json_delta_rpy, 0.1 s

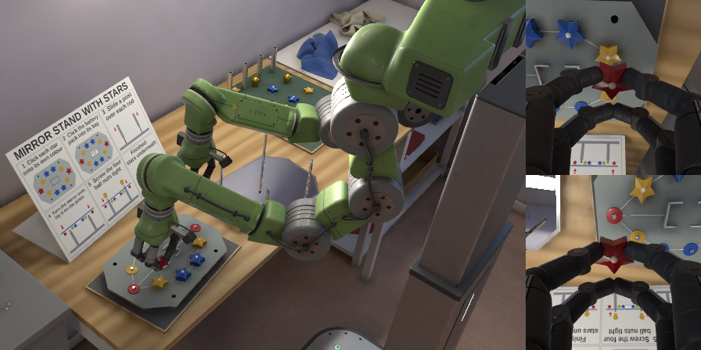R 476 199 175, 10 1 -99, -15 99 0, 15, tips 18 -15 145, 18 17 146, -18 5 142, -18 -5 142. L 401 397 132, 10 1 -99, -14 99 0, 15, tips 18 15 146, 18 -17 146, -18 -4 141, -18 5 141. Base. Camera -310 1045 1172, 44 -63 -64, -78 -62 8

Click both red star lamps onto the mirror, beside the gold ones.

{"right": {"position": {"x": 0.8, "y": -0.1, "z": -0.4}, "grip": 0.00}, "left": {"position": {"x": 0.8, "y": -0.1, "z": -0.3}, "grip": 0.00}, "base": {"forward": 0.4, "left": -0.3, "turn_left": 0.0}}
